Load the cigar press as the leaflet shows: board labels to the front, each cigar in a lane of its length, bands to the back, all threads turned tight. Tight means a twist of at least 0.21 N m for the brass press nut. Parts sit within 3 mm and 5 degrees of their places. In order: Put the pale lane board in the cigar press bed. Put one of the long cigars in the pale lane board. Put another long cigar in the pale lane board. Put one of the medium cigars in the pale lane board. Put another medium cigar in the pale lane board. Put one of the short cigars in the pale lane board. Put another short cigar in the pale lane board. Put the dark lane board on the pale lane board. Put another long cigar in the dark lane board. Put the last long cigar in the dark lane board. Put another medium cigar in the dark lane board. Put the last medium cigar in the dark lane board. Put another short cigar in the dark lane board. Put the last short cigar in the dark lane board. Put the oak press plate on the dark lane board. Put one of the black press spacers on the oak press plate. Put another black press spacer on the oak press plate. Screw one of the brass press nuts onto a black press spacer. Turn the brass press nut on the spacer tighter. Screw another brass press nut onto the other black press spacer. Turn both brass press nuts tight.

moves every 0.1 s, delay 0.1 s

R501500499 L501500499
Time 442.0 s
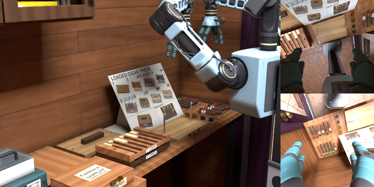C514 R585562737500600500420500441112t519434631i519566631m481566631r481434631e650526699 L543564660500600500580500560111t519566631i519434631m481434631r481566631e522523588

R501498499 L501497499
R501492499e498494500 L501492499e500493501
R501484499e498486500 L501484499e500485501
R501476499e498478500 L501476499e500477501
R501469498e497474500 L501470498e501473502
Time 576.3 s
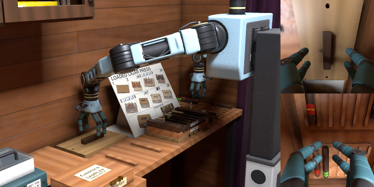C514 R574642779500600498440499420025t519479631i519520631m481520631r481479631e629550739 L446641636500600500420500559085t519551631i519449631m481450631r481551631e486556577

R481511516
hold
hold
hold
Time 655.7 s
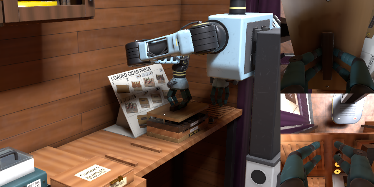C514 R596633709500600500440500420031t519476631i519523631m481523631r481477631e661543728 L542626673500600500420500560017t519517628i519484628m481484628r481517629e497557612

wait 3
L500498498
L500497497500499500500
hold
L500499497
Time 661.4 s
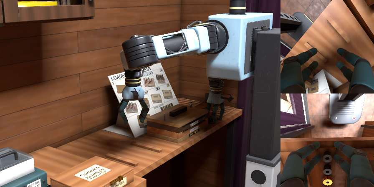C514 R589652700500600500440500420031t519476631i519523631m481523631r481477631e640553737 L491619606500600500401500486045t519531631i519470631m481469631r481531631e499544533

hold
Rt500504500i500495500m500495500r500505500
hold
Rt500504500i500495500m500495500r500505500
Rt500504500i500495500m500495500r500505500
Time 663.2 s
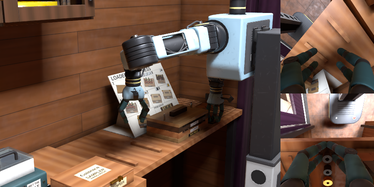C514 R589651700500600500440500420000t519493630i519506630m481518631r481482631e640553737 L492619606500600500401500486045t519531631i519470631m481469631r481531631e499544533

R495477505
R489470510
R482461517
R476452521
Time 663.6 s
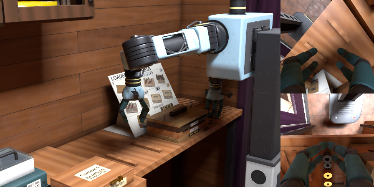C514 R587644702499600500440500420000t519493630i519506630m481518631r481482631e643549736 L492619606500600500401500486045t519531631i519470631m481469631r481531631e499544533

R470446523
R466445520
R459452508
R453462492e453490513
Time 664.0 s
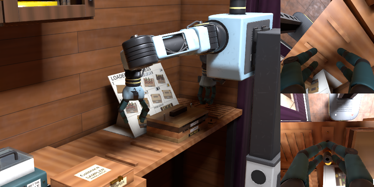C514 R577627709499600500440500420000t519493630i519506630m481518631r481482631e642545737 L492619606500600500401500486045t519531631i519470631m481469631r481531631e499544533

R454476470
R459487453
R468495440500500500500
R475498434
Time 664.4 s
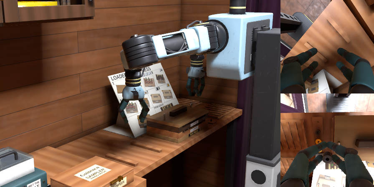C514 R562619700500600500440500420000t519493630i519506630m481518631r481482631e621544740 L491619606500600500401500486045t519531631i519470631m481469631r481531631e499544533

R482499431e431510490
R485500431e433510485
R477500436e432510478
R466499442e433510471
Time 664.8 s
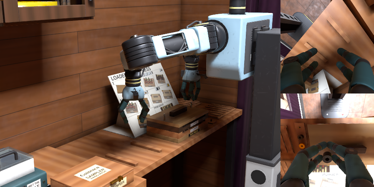C514 R555619678500600501440501420000t519493630i519506630m481518631r481482631e597548735 L492619606500600500401500486045t519531631i519470631m481469631r481531631e500544532

R455499448e437510466
R450499452e442509461
R450500454e448508458
R453500456e455506458
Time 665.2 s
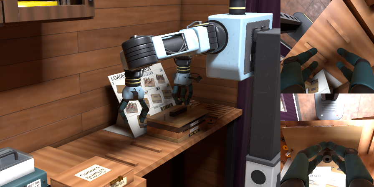C514 R541619660501600501440501420000t519493630i519506630m481518631r481482631e577550723 L491619606500600500401500486045t519531631i519470631m481469631r481531631e500544532

R462500462
R472499470
R484499481
hold
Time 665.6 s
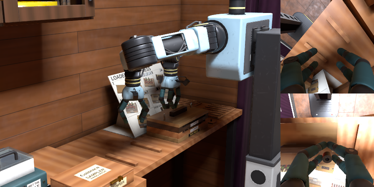C514 R529619648501600501440501420000t519493630i519506630m481518631r481482631e567552711 L491619606500600500401500486045t519531631i519470631m481469631r481531631e500544532

hold
hold
hold
hold
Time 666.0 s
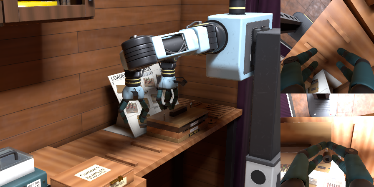C514 R527619646500600500440500420000t519493630i519506630m481518631r481482631e567552711 L491619606500600500401500486045t519531631i519470631m481469631r481531631e500544532

hold
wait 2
R502500501
hold
hold
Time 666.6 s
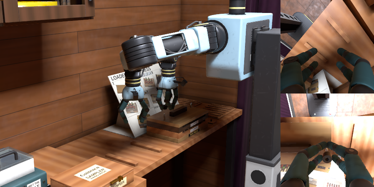C514 R527619646500600500440500420000t519493630i519506630m481518631r481482631e567552711 L491619606500600500401500486045t519531631i519470631m481469631r481531631e500544532

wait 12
R501506501
R502513501
R502516501
R502514501
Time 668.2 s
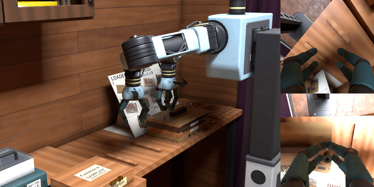C514 R527621647500600500440500420000t519493630i519506630m481518631r481482631e567554711 L491619606500600500401500486045t519531631i519470631m481469631r481531631e500544532

R501511500
R502510500
R502510500
R502511500
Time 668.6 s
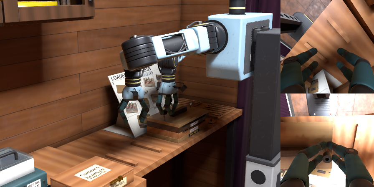C514 R528626647500600500440500420000t519493630i519506630m481518631r481482631e567555710 L491619606500600500401500486045t519531631i519470631m481469631r481531631e500544532

R501513500
R501514500
R501512501
R502509501
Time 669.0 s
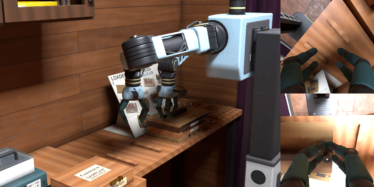C514 R527630647500600500440500420000t519493630i519506630m481518631r481482631e567558710 L491619606500600500401500486045t519531631i519470631m481469631r481531631e500544532

hold
hold
R501500500
hold
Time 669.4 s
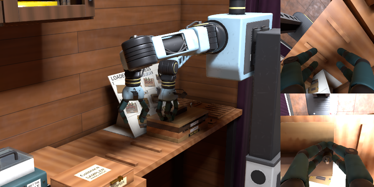C514 R527632647500600500440500420000t519493630i519506630m481518631r481482631e568558709 L491619606500600500401500486045t519531631i519470631m481469631r481531631e500544532

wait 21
Rt500498500i500501500m500497499r500503499
Rt500490501i500510501m500501500r500499500
Rt500485501i500516501m500505500r500496500
Rt500487501i500515501m500505500r500495500
Ri500510500
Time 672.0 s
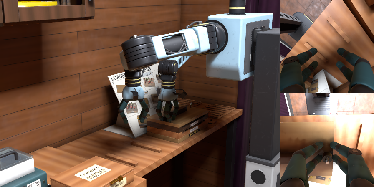C514 R527632647500600500440500420023t519479631i519519631m481522631r481478631e568558709 L491619606500600500401500486045t519531631i519470631m481469631r481531631e500544532

Rt500497500r500498500
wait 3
R502499500
hold
R502497500
R502488501
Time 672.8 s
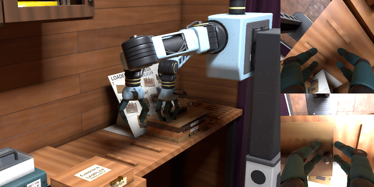C514 R528632647500600500440500420031t519476632i519524631m481523631r481477631e568558709 L491619606500600500401500486045t519531631i519470631m481469631r481531631e500544532

R503477503
R514472515
R527474530e522482532
R541482545e537484543
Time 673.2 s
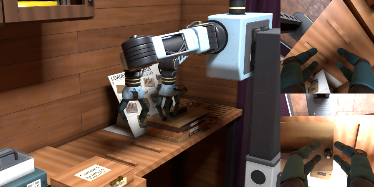C514 R529625649500600500440500420031t519476632i519524631m481524631r481477631e570554715 L491619606500600500401500486045t519531631i519470631m481469631r481531631e500544532

R549490554e550486548
R553496558e559488546
R554499559e567489542
R551500560e572487536
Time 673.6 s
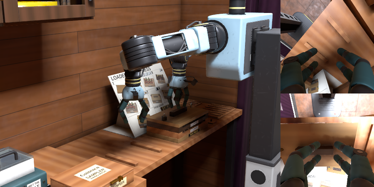C514 R544621667499600500440499420031t519476632i519524631m481524631r481477631e589550731 L491619606500600500401500486045t519531631i519470631m481469631r481531631e500544532

R547500563
R540500567
R535501571
R534501572
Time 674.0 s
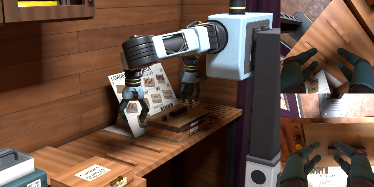C514 R558621688499600499440499420031t519476632i519524631m481524631r481477631e615546740 L491619606500600500401500486045t519531631i519470631m481469631r481531631e500544532

R537503569
R542517553
R544533533
R540548509
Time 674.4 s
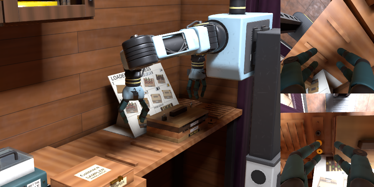C514 R569624709499600499440499420031t519476632i519524631m481524631r481477631e638545738 L492619606500600500401500486045t519531631i519470631m481469631r481531631e500544532

R532553493
R521548488e495513500
R511540490e487511502
R504525495
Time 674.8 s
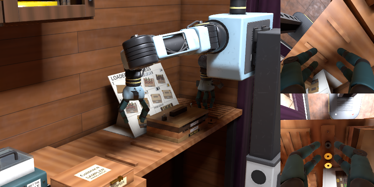C514 R579641708500600500440500420031t519476632i519524631m481524631r481477631e639549738 L492619606500600500401500486045t519531631i519470631m481469631r481531631e499544533

R502513498
R501504499
hold
hold
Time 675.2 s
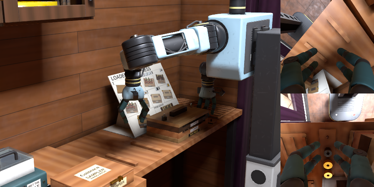C514 R580646707500600500440500420031t519476632i519524631m481524631r481477631e637550738 L491619606500600500401500486045t519531631i519470631m481469631r481531631e499544533

hold
hold
hold
R500499500
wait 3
R500506499
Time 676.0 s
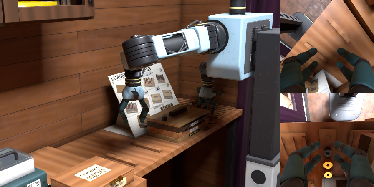C514 R579645707500600500440500420031t519476632i519524631m481524631r481477631e637550738 L492619606500600500401500486045t519531631i519470631m481469631r481531631e499544533

R500513498
R500517498
R501517498
R501511499
